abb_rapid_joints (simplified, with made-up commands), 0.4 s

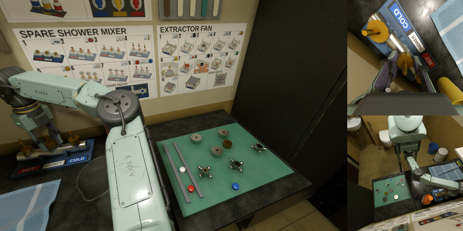R joints 1 111 -94 65 -70 95 9, 750 337 83, 0 1 -100, -82 57 0, 36. Torso joints 601. Base. Head -13 34. Camera 242 -21 489, 80 -19 -56, -23 -97 0
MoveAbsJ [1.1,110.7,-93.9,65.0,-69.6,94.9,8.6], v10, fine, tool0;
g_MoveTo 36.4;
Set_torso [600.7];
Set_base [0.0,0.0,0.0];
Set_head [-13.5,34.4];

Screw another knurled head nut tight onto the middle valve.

MoveAbsJ [0.7,111.8,-96.3,64.6,-67.6,94.0,33.9], v30, fine, tool0;
g_MoveTo 25.4;
Set_head [-13.4,34.4];
